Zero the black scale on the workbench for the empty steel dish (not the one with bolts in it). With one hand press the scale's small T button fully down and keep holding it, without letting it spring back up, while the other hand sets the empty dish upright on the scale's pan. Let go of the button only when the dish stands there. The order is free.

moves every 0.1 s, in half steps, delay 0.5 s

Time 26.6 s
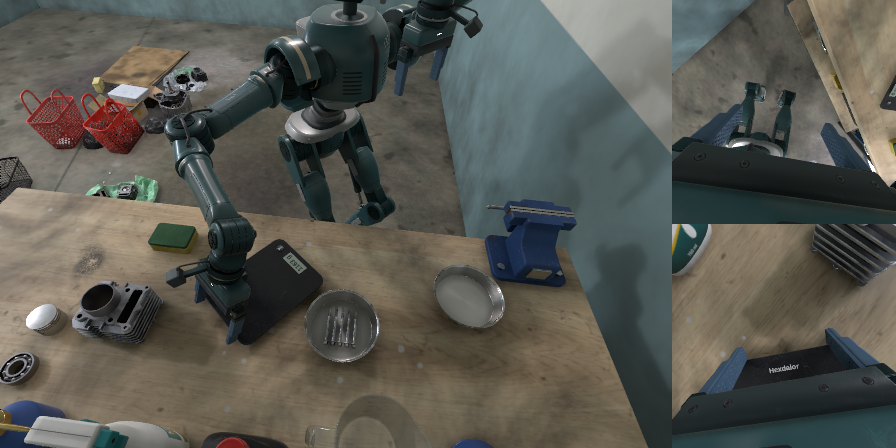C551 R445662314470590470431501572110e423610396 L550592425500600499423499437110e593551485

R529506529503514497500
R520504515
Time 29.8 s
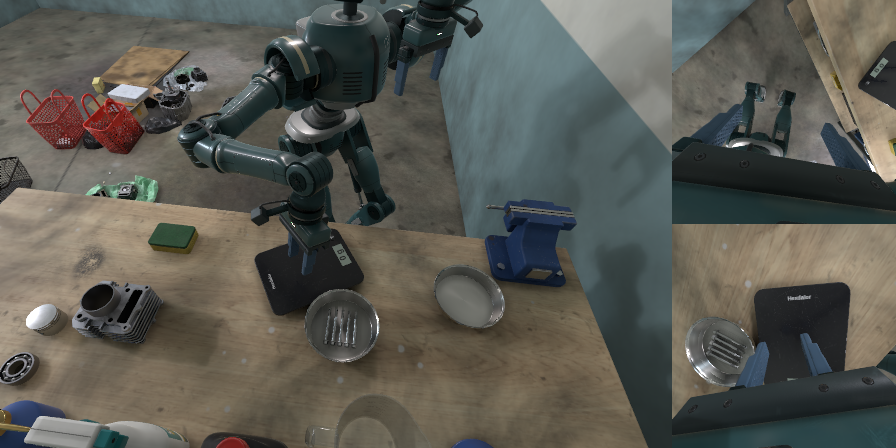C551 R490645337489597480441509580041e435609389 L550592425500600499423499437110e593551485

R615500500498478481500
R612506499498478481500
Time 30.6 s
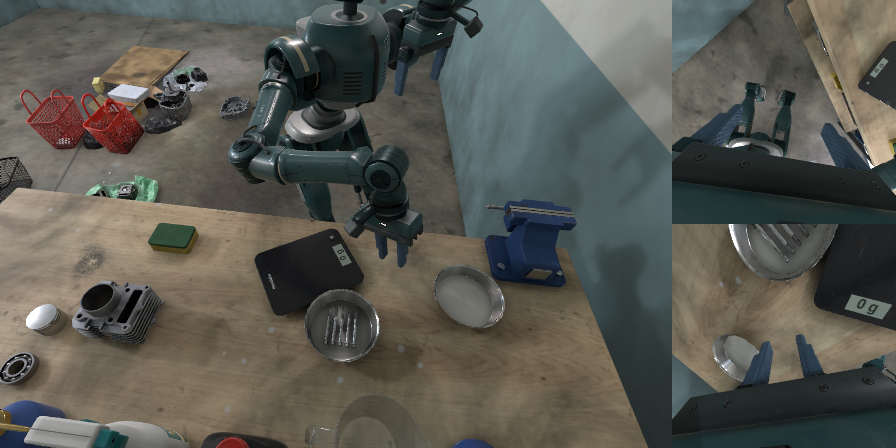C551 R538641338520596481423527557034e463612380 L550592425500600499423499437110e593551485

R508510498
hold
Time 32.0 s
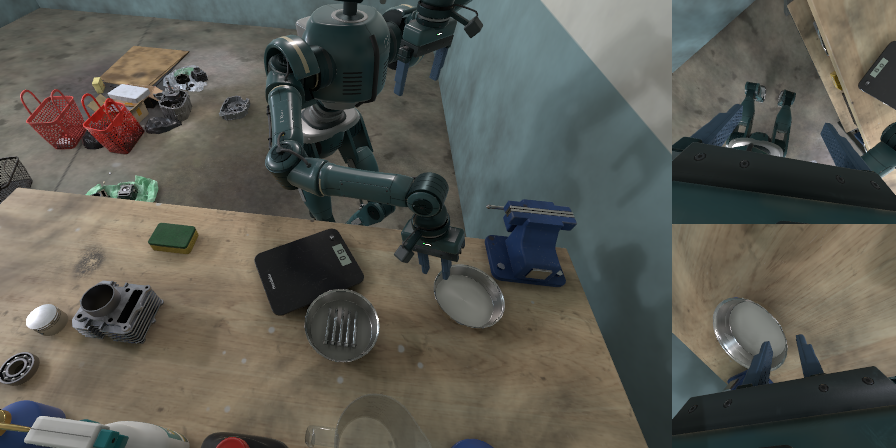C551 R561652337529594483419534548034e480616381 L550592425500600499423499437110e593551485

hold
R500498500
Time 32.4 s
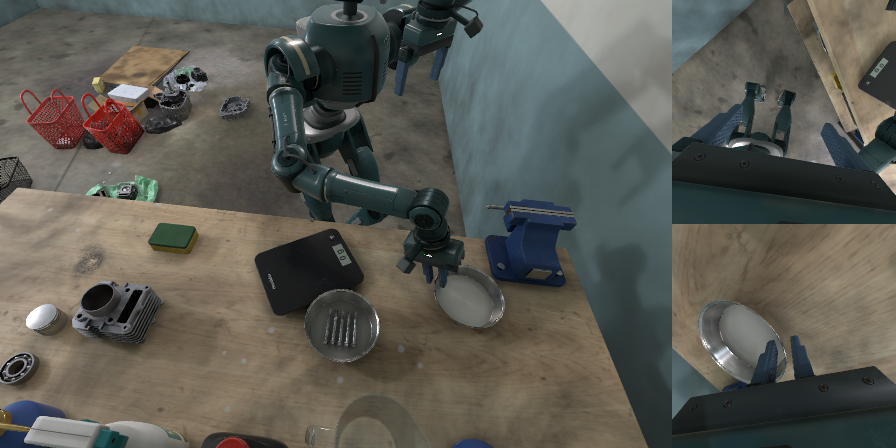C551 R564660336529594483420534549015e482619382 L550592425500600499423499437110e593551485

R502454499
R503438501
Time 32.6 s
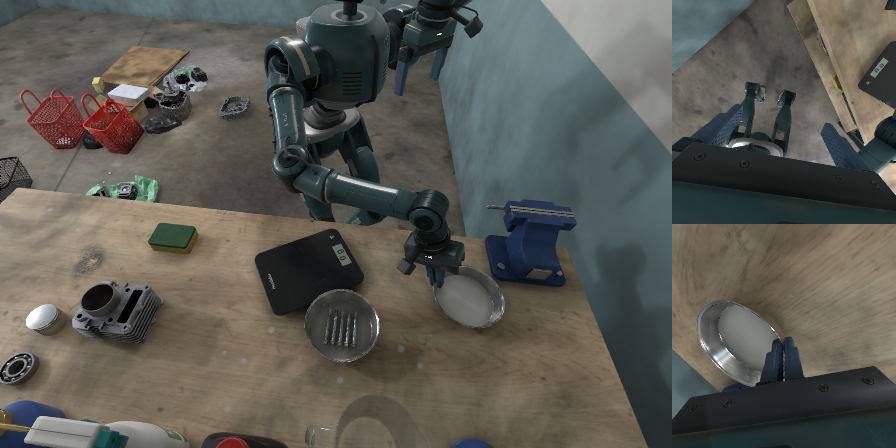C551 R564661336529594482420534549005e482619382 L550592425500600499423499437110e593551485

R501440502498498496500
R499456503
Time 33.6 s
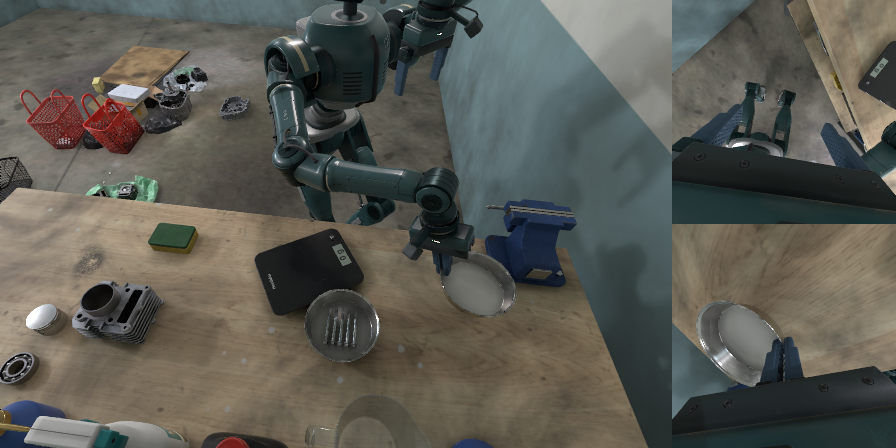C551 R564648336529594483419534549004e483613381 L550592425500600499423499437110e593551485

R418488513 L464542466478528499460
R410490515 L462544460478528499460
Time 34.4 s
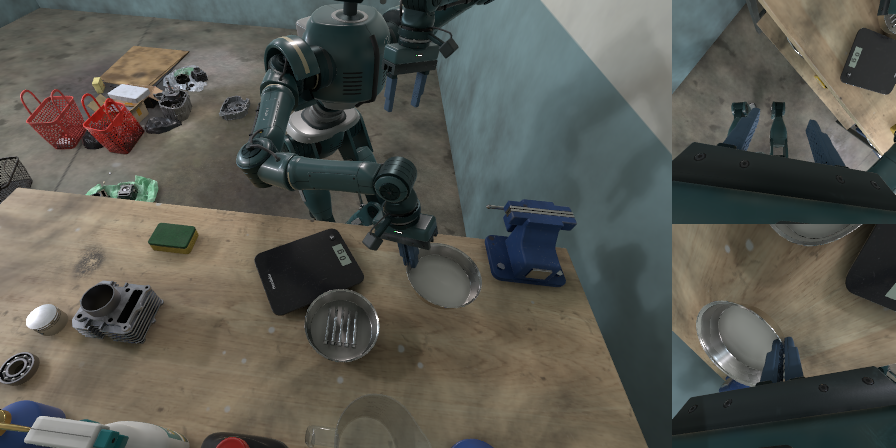C551 R544645339530594483420534549004e462614381 L541602416498598482410491457061e593555481

R406500517 L464542455478530499500
R406502517 L464542455478530499500
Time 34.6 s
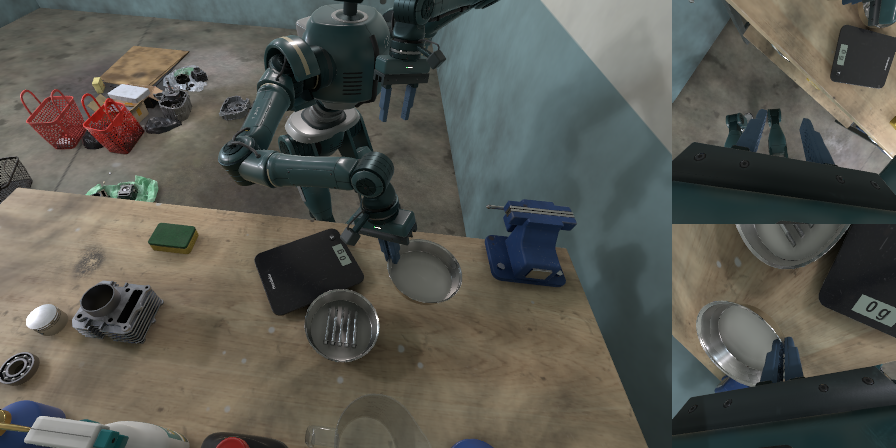C551 R534644341530594483420534549004e452614382 L537607412497597474406488468043e592556479

R408504516 L466542454476528500500
R408506516 L464542455476528500500e489528476
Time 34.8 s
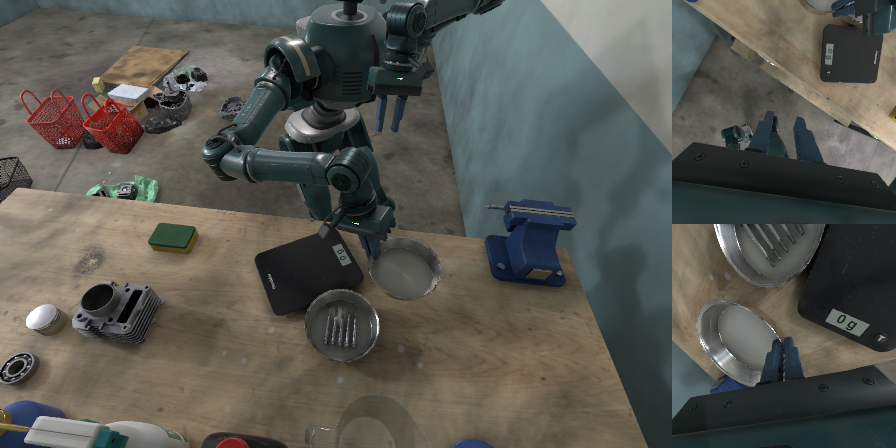C551 R524644343529594483420534549004e443614385 L533612407494594467403486479025e591559476

R406508515501502497500 L464540455478530499500e489530476
R408510516 L466540454478530499500
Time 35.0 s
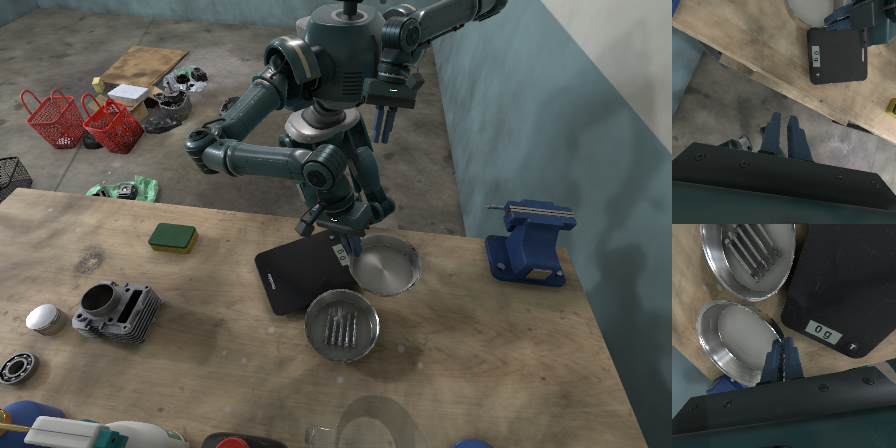C551 R514644344530594483420535548004e434612389 L530616402490591460402485490007e591562473

R420510513 L466540454478528501500
R434510510 L467540456478528501500
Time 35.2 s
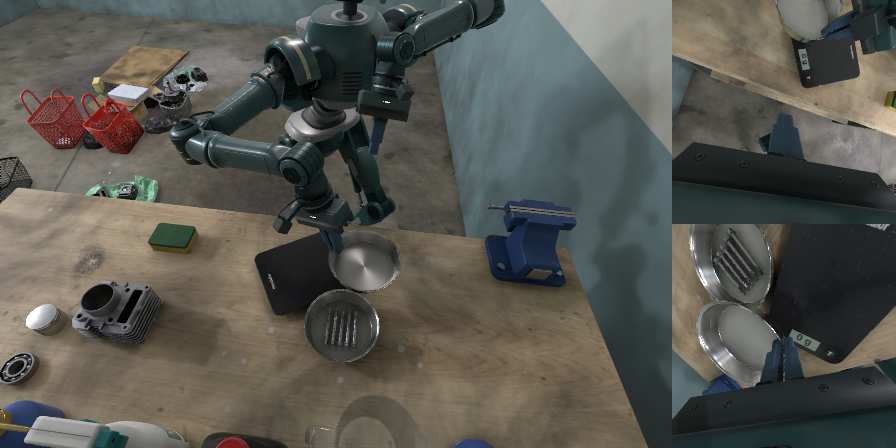C551 R507644346530594483420535549004e425610395 L527620398487589456401485500000e590565470

R451508507 L466540454476528500500
R463506506 L467538456476528500500
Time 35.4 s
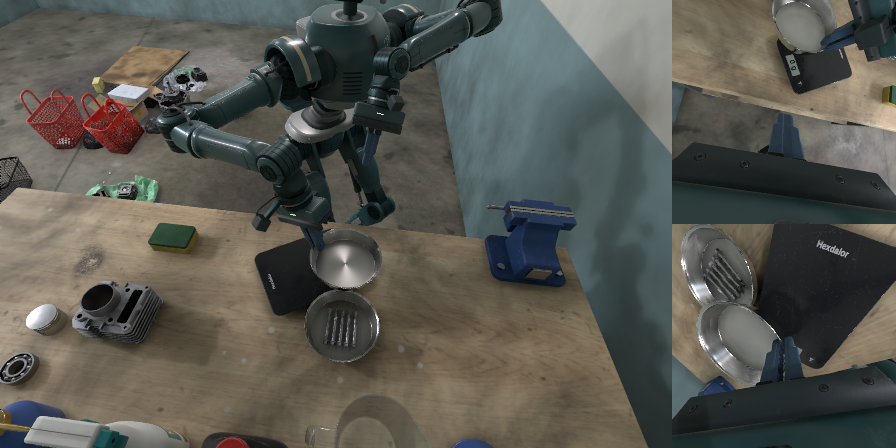C551 R494645348530594483420535548004e417607401 L522626392481584449402486514000e589568468

R476504505 L468536460478526499500
R488500503 L472532462482522499500
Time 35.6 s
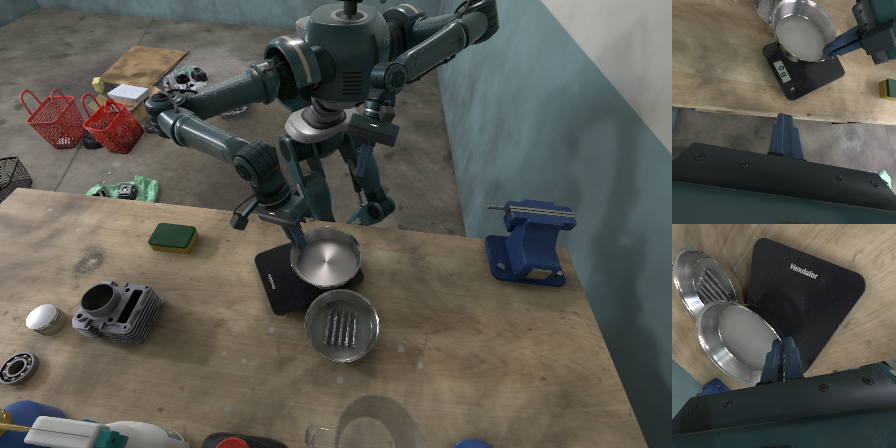C551 R484647349531594484420535549004e411603408 L518630387475580445404488526000e588572465

R496498502 L477530469489516501500
L481524473494508501500
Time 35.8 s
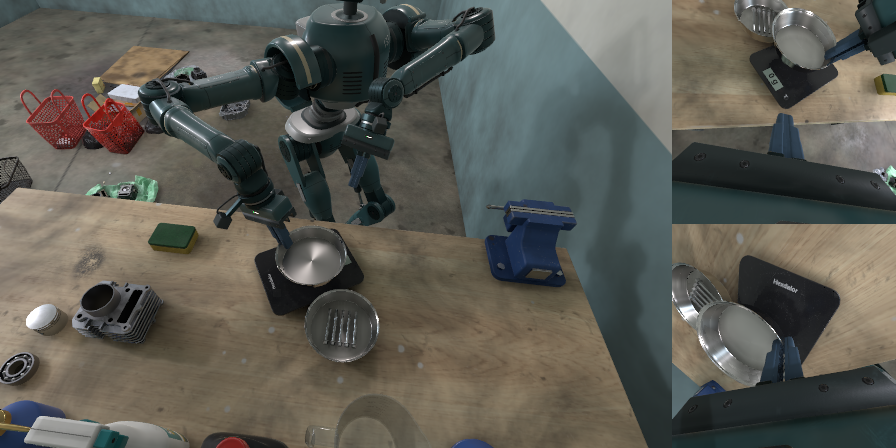C551 R477648351531594484420535549004e407600413 L515634382469575442407491537000e587577462

L490516483
R500498500 L494508492
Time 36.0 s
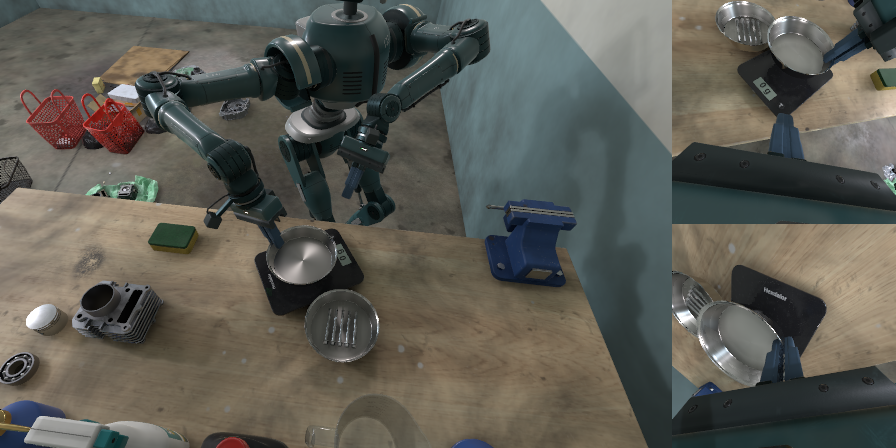C551 R473649351531594484420535549004e405598416 L511639377463570439412495547000e586583460

R500498500
L500502500
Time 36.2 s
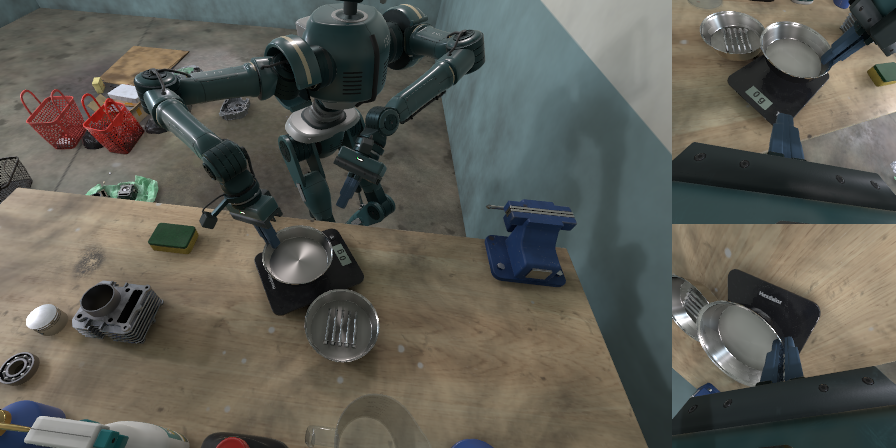C551 R471649352531594484420534550004e405598417 L508642373458566437416499555000e584588458

hold
L498500501
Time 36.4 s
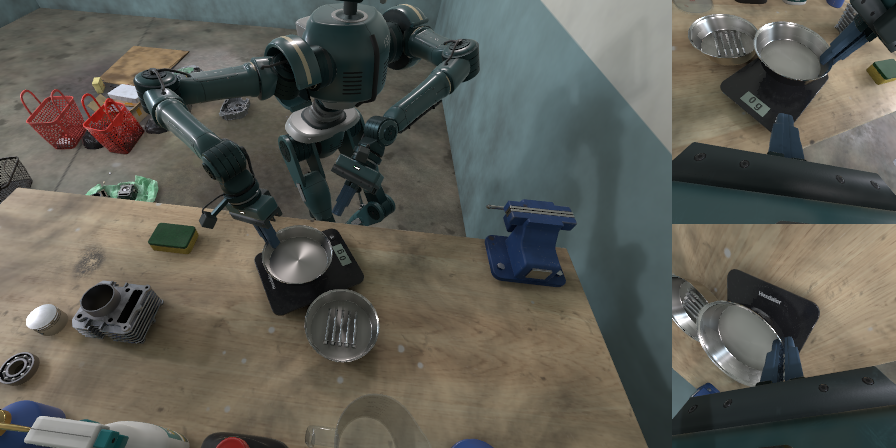C551 R471649352531594484420534549004e404597417 L506645370456564438418500557000e582592456

hold
hold
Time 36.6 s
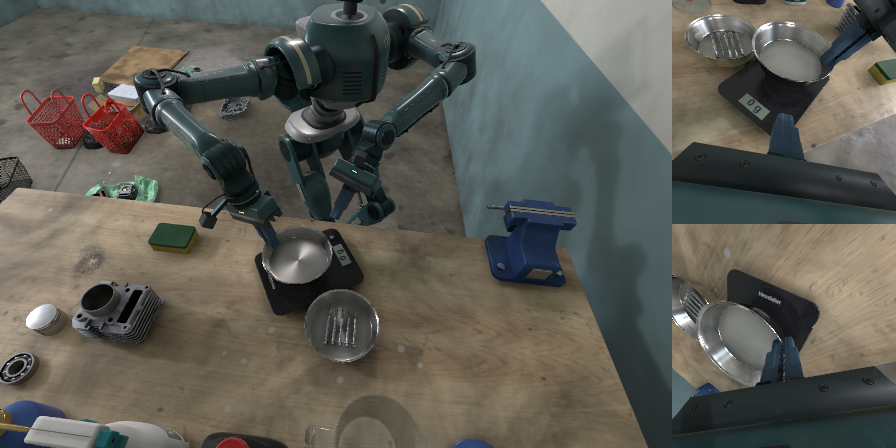C551 R471649352531594484420534550004e405597417 L505646369456564437418500558000e581593455

L498512490495500504500
L496528482488500508500
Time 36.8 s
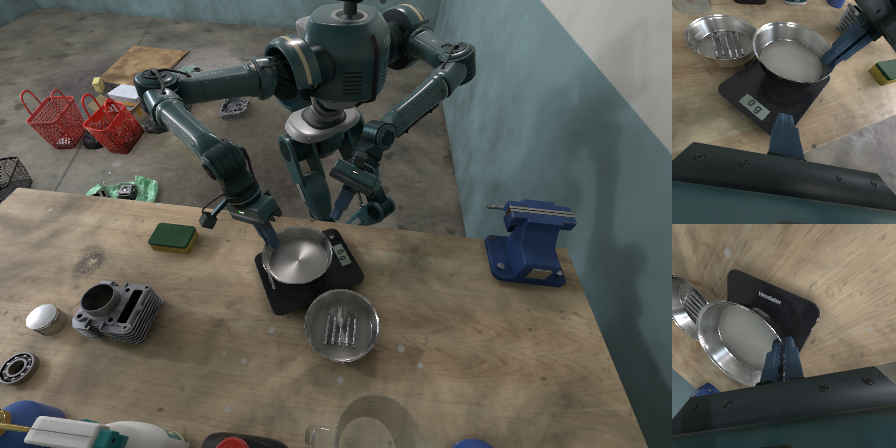C551 R471649352531594484420534550004e405597417 L505646369456564437418500557000e581593455

L495546480487500510500
L494554483487500510500
L496546491
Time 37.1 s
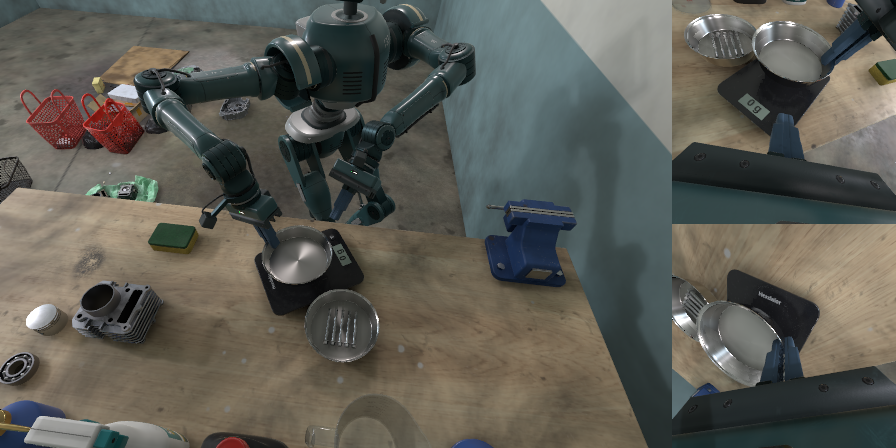C551 R471649352531594484420534550004e405597417 L505646369456564437418500557000e580593455

L499534498
L500520500
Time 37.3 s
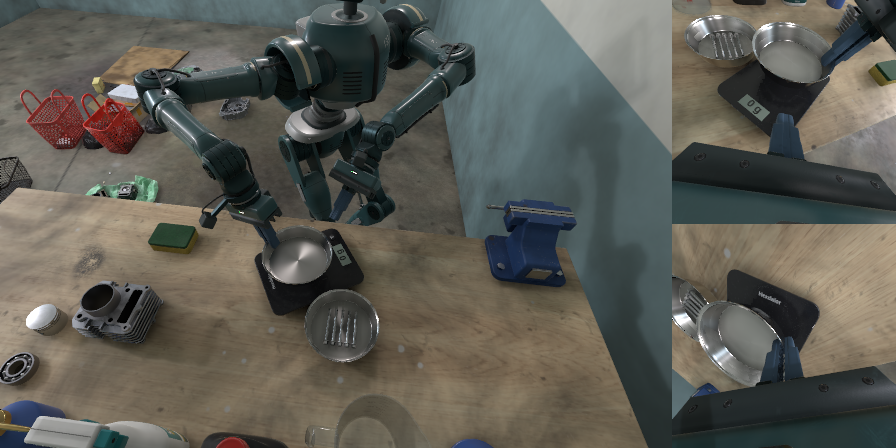C551 R471649352531594484420534550004e405597417 L505647368455563436418500557000e580594455

L502514499
L503514501
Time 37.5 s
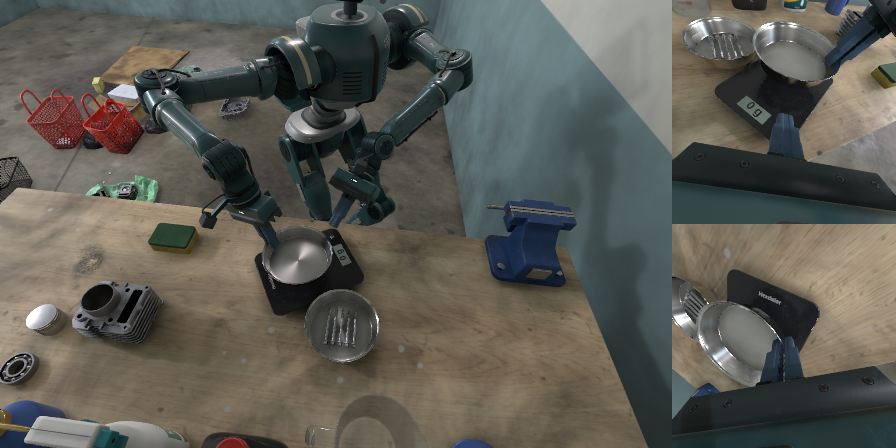C551 R471649352531594484420534550004e405597417 L504652366453558433418500558000e580598455

L503514501502500499500
hold
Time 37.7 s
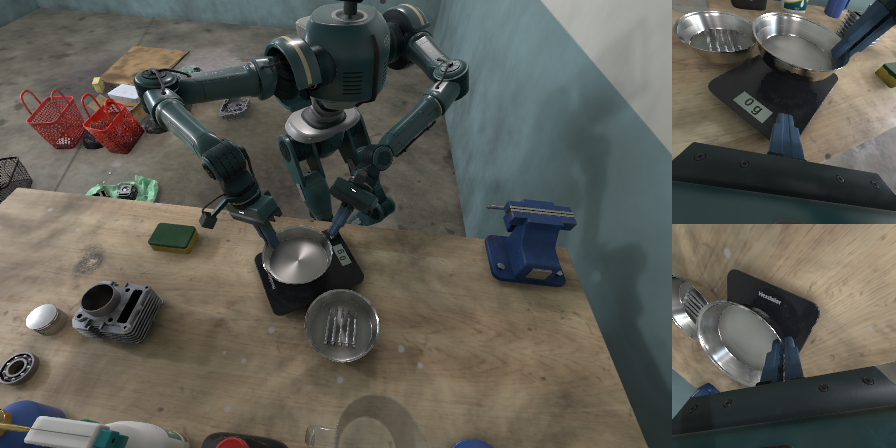C551 R471649352531594484420534550004e405598417 L504657365452555432418500558000e579603454

hold
R502508499 L503516501
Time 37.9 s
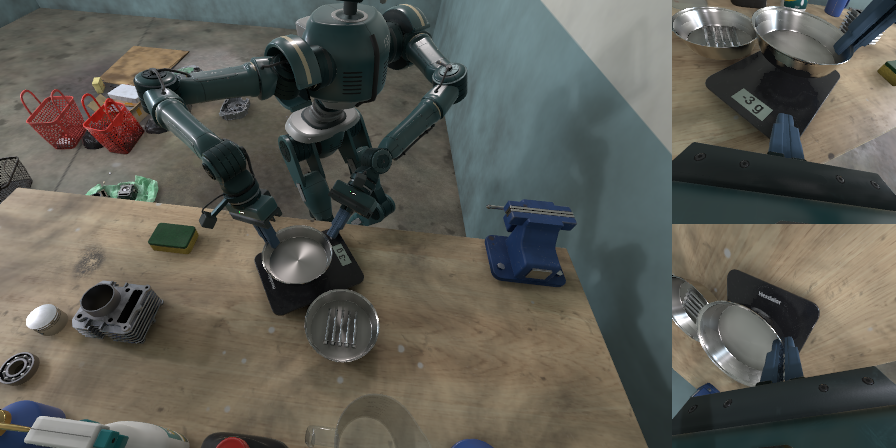C551 R471649352531594484420534550004e405597417 L504659365451554431418500558000e579605454

R504516500497500499500
R505526502498500501500
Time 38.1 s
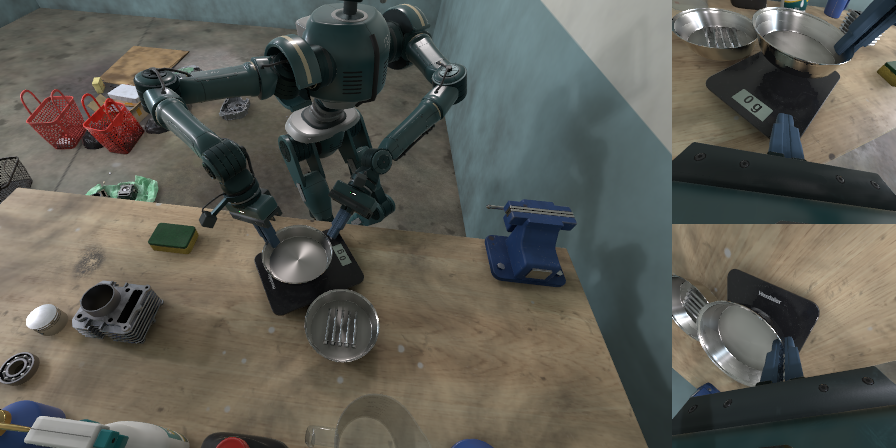C551 R471649352531594484420535549004e405597417 L504659365451554431418500558000e580606454

R504530500
R502528499
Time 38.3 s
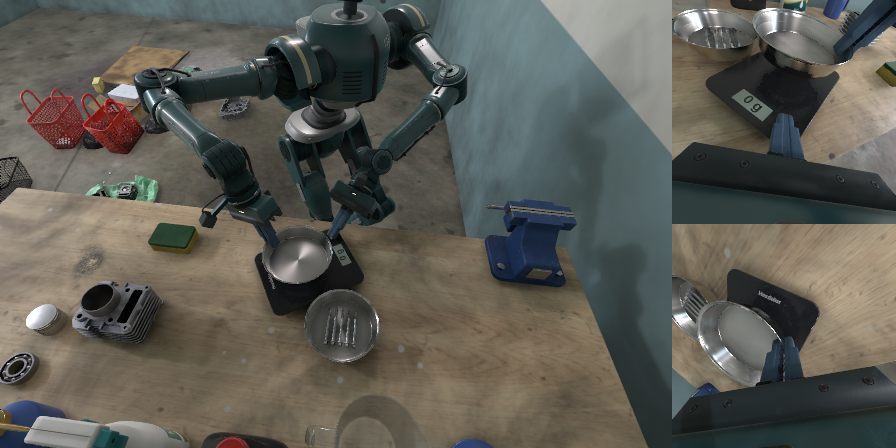C551 R471649352531594484420534549004e405597417 L504659365451553431418500558000e580606454

R502522499
R502514499 L501516502
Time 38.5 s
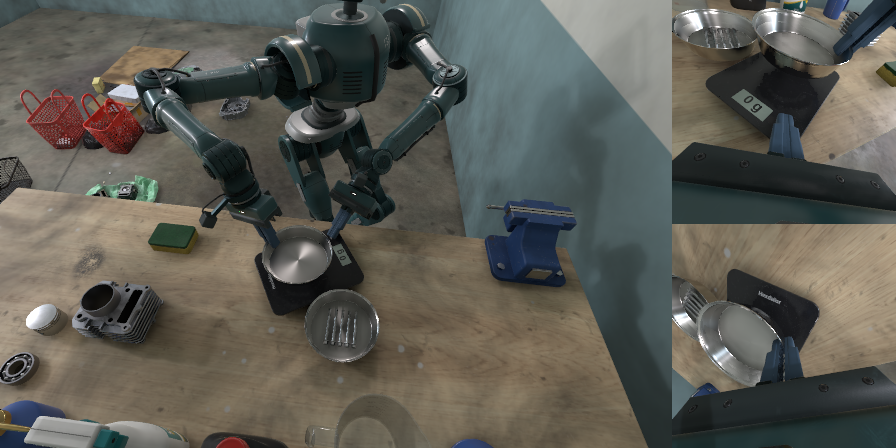C551 R471650352531594484420535549004e405597417 L504659365451553431419500558000e580606454

R502508499
R502508499
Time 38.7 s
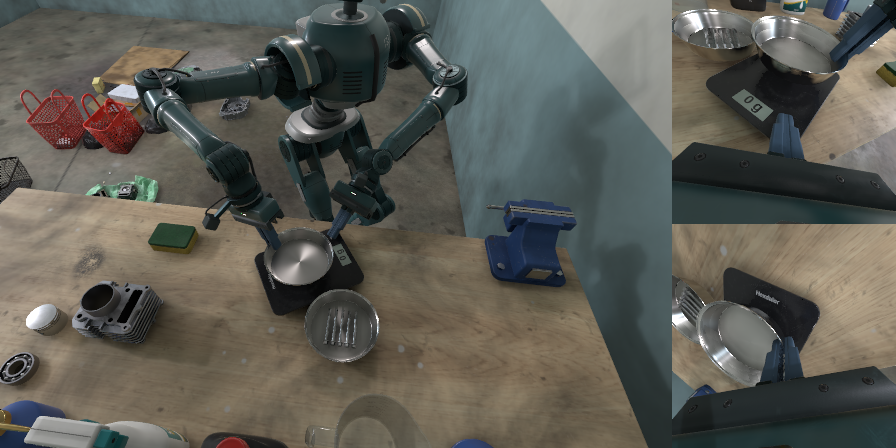C551 R472652352530594483420534549004e405597417 L504659365451553431419500558000e580606454

hold
hold
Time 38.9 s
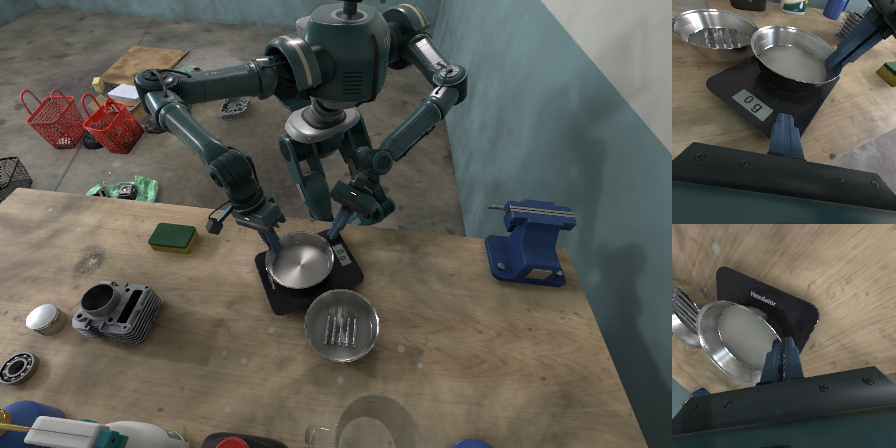C551 R472656352530594483420534549004e405598417 L504659365451553431419500558000e580606454

R502508499501500502524
R502506499
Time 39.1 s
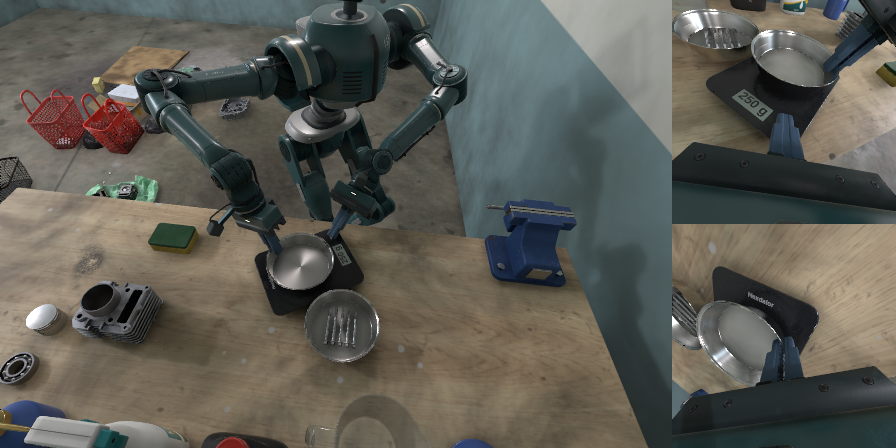C551 R472657352530594483420535549004e405597417 L504659365451553431418500558000e580606454

R502504499
R499496498
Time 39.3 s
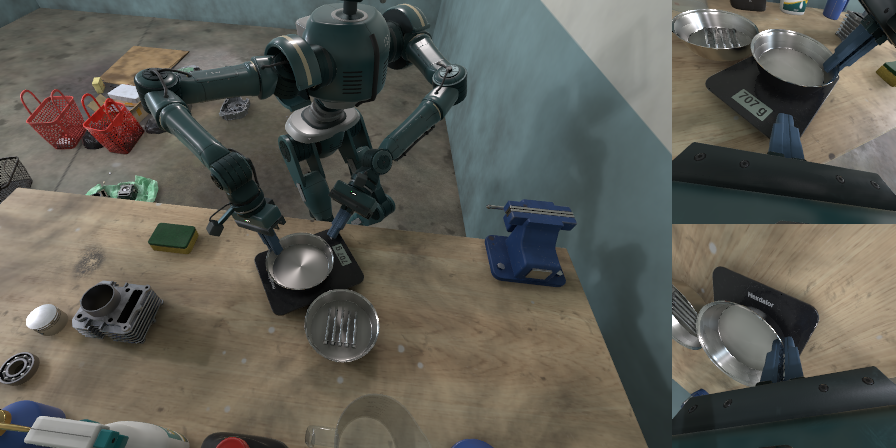C551 R472657352530594483420535549004e405597417 L504659365451553431418500558000e580606454

R495482503
R491470504
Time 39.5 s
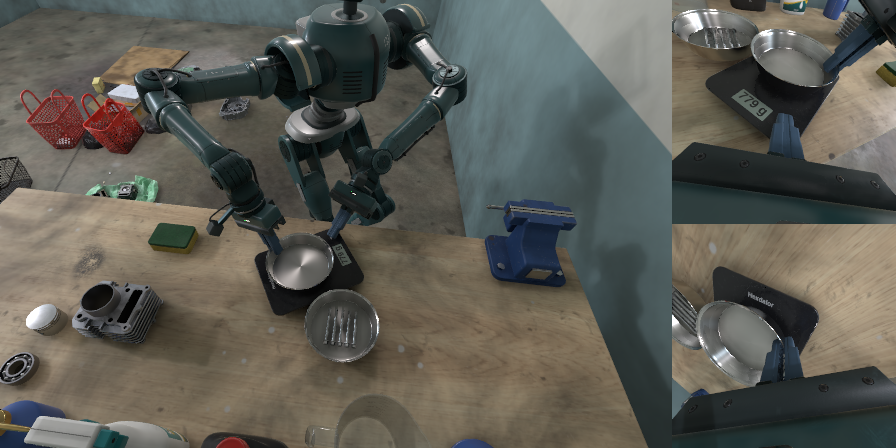C551 R472657352530594483420535549004e405597417 L504659365451553431418500558000e580606454

R488454508
R489442509502500499540 L503514501
